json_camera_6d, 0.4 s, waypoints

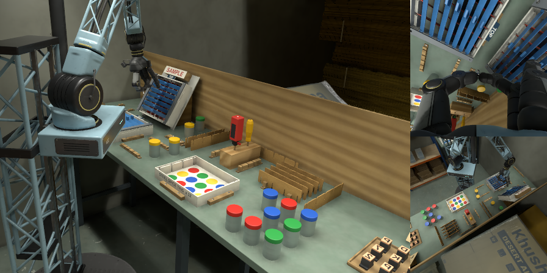R -318 -241 1773, 10 92 37, 36 -38 85, 1, tips 0 -14 158, 30 107 171, 0 10 160, -30 100 174. Base. Camera 672, 6 -93 -37
{"arm": {"position": [-0.318, -0.241, 1.773], "rotation": [-0.926, -0.048, 0.375, 0.364, -0.383, 0.849], "gripper": 0.001, "thumb": [0.000, -0.014, 0.158], "index": [0.030, 0.107, 0.171], "middle": [0.000, 0.010, 0.160], "ring": [-0.030, 0.100, 0.174]}, "base": [0.000, 0.000, 0.000]}

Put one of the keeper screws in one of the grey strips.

{"arm": {"position": [-0.419, -0.286, 1.871], "rotation": [-0.984, 0.022, 0.178, 0.152, -0.421, 0.894], "gripper": 0.000, "thumb": [0.000, -0.010, 0.156], "index": [0.030, 0.110, 0.168], "middle": [0.000, 0.006, 0.157], "ring": [-0.030, 0.101, 0.173]}, "base": [0.000, 0.000, 0.000]}
